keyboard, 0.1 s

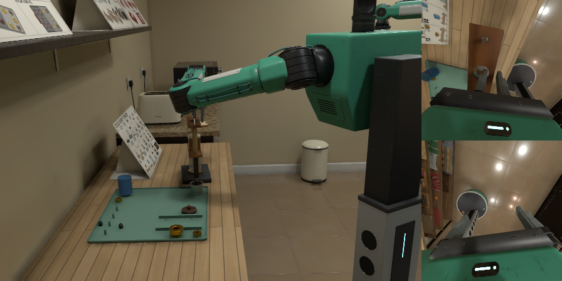R 754 206 1880, 0 100 0, 90 0 44, 110. L -67 436 1799, 0 100 -1, 100 0 10, 21. Camera 1555, -1 29 96, 100 3 0

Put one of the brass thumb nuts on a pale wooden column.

L> r5
